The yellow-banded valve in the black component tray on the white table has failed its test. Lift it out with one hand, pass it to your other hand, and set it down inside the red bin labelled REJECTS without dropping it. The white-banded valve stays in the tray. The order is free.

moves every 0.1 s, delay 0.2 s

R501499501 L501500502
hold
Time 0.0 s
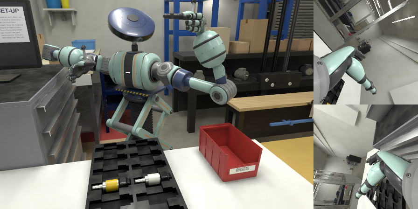C520 R417547495561491421427534440096t515488623i521606624m504606625r487607622e342537592 L518495443418494443444491582096t515512623i521394624m504394625r487393622e577571487

Li501500500r500511501
Li502500500m501500500r500542494
Li502500500m502500500r502563467
Lr503550448
Lr502523456
hold
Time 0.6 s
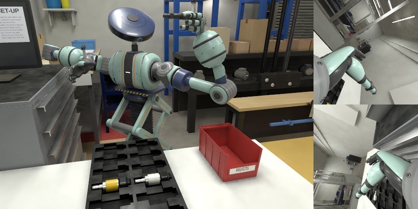C520 R417547495561491421427534440096t515488623i521606624m504606625r487607622e342537592 L518495443418494443444491582096t515512623i523395624m505394625r488450602e577571487

Lr500500492
Rt500501500r500499500 Lr500499496
Rt502512502r500490501
Rt504522503r499483503
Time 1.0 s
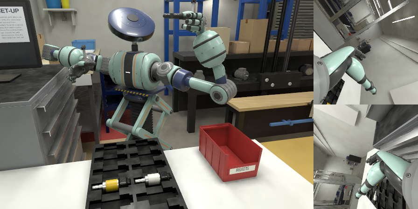C520 R417547495561491421427534440096t515488623i521606624m504606625r487607622e342537592 L518495443418494443444491582096t515512623i523394624m506394625r490461568e577571487

Rt505534502r497483502
Rt504531500r497483501
Rr499483499
Rr501484498
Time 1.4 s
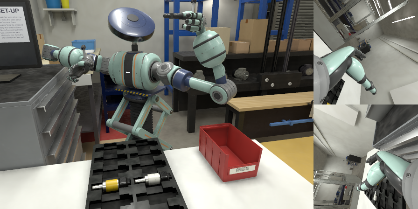C520 R417547495561491421427534440075t519516626i521606624m504606625r485589624e342537592 L518495443418494443444491582096t515512623i523394624m506394625r490460566e577571487

Rr502484497
Rr502485496
Rr502485495
Rr502486494
